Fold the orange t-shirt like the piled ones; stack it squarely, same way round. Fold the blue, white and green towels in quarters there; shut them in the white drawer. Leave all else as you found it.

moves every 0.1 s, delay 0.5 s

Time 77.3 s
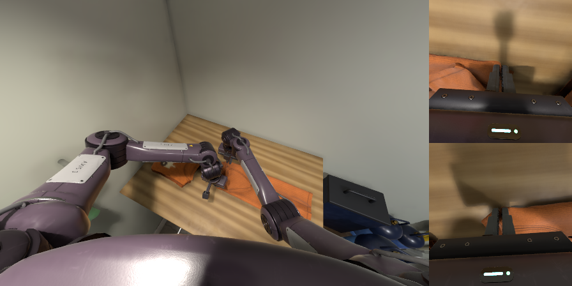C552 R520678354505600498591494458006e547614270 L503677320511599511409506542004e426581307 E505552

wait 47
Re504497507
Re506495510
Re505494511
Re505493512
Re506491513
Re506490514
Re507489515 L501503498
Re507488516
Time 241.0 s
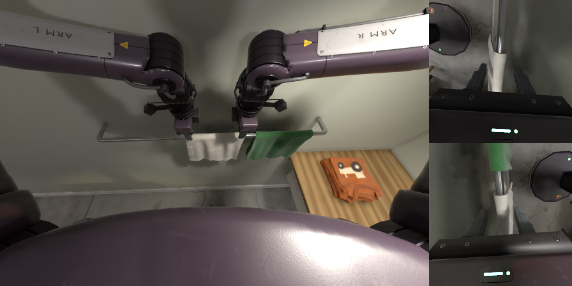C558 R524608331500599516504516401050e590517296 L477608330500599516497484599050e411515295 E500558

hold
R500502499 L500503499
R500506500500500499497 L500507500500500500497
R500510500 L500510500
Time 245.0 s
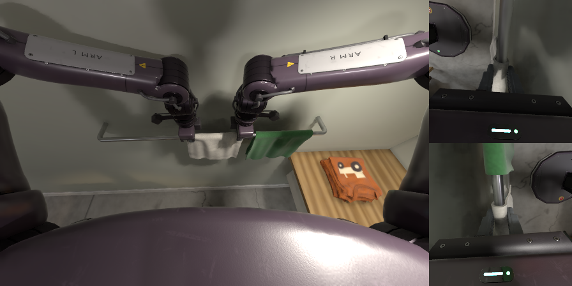C558 R524621334500599516504516401023e588523300 L477621332500599515497485599023e413521300 E500558

L500499500
R499497500e497496500 L500498499
R500496499 L500496499
R500495499 L500495499
R499494499 L500495499
R499494499 L500494499
R499495499 L500494499
R500495499 L500495499500500499497
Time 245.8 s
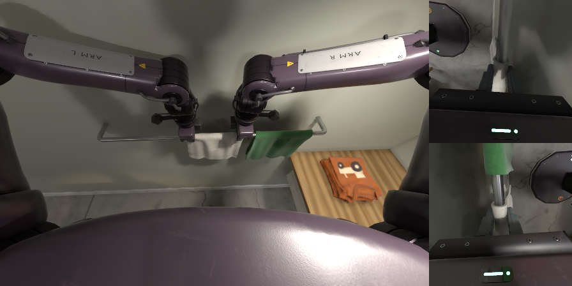C558 R524621333500599515504515401023e588522300 L477621331500599516496484599023e413521299 E500558

R500495499501500500497 L500496499
R500496500501500500497 L499497499500500500497
R500498500500500500497 L499498499500500501497
R500498500500500500497 L500498499500500500497e503498500
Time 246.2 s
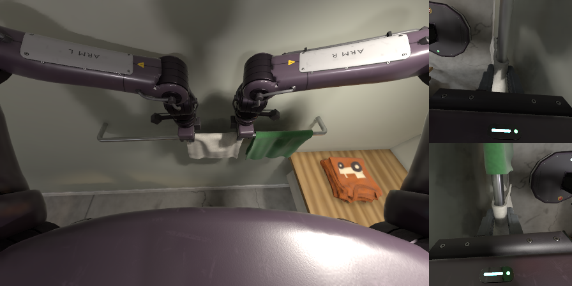C558 R524619333500599515504515401023e588522299 L477619331500599516496484599023e413521299 E500558

R500498500500500500497 L500498499500500500497e502497499
R500498499500500500497 L500499499500500500497
R500498499500500500497 L500499499500500500497
R500498499501500500497 L500498499500500500497
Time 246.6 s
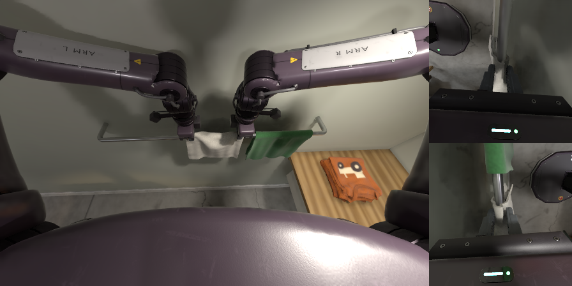C558 R524618333500599516504516401020e588521299 L477618331500599515496485599020e412520299 E500558

R500497499501500500497 L500497498500500500497
R500497498 L500496498
R500497498500500500497 L499496498501500500497
R500496498 L499496498
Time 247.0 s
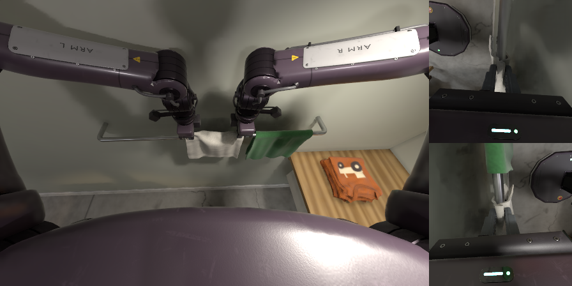C558 R524616333500599515504515401015e588521299 L477617331500599515496485599015e412519298 E500558

hold
hold
R500499498500500500497 L500500499500500500497
hold
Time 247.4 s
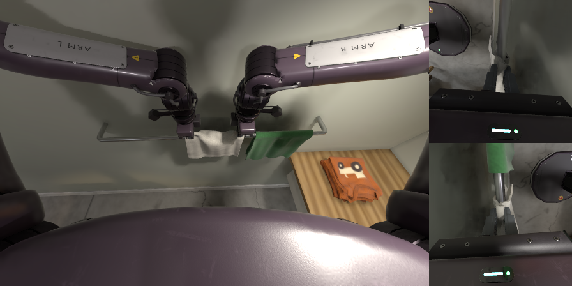C558 R524615333500599516504516401012e589520298 L477615331500599515496485599012e412518297 E500558

hold
hold
hold
hold
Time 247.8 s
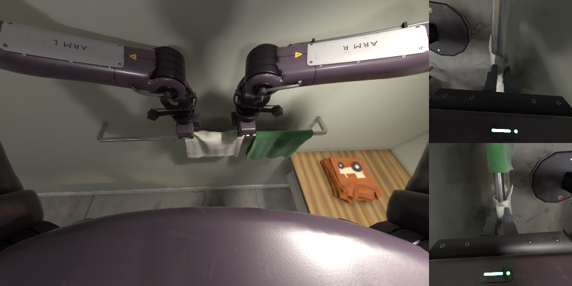C558 R524615333500599516504516401011e589520298 L477615331500599516496484599011e412518297 E500558

hold
hold
hold
hold
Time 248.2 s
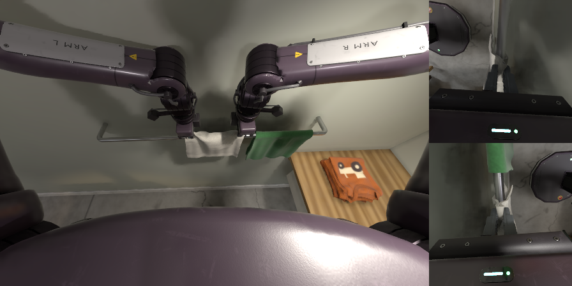C558 R524614332500599516504516401010e589520298 L477615331500599516496484599010e412518297 E500558

hold
hold
hold
hold
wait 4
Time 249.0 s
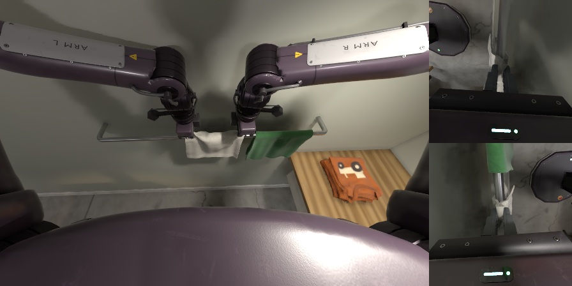C558 R524614332500599516504516401010e589520298 L477615331500599516496484599010e412518297 E500558

R500500499500500500495 L500499499500500500495
R500499499500500500495 L500498499500500500495
R500494499500500500495 L500494498500500500495
R500489498 L500489498
R500485498501500499500 L500485498
R500483497 L501483497501500500500
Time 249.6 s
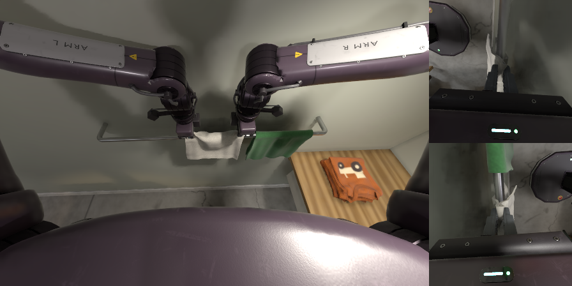C558 R524615333500599516504516401010e589520298 L477615331500599516496484599010e412518297 E500558

R500482497501500500500 L500482497
R500481497501501500490e501489494 L500481497501500500500
R500479497501501500500e498483492 L500480497
R499478497501500500500e497481490 L500479496501500500500
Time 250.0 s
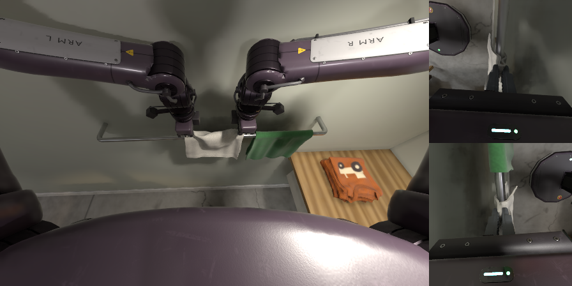C558 R524611332500599516504516401005e589518297 L477611330500599516496484599005e411516296 E500558

R499478496501500500500e499484490 L500477496e502483489
R500477495502500500500e500488490 L500477495501501500500e504479486
R501475494e500485488 L500475494e502483487
R501474492501501500500e498481485 L500474493501500501500e500487489
